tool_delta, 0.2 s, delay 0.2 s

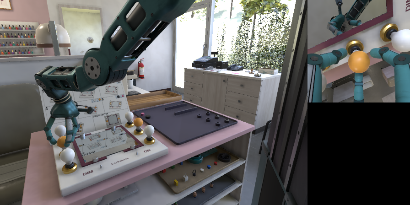R -348 335 591, -8 97 -24, -32 -26 -91, 52, tips 0 -34 152, 30 17 152, -30 17 152. Base. Camera 427, -1 30 95, 100 2 0

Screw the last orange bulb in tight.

R499501501500526399500t500500499i500500500m501500500 B500500500
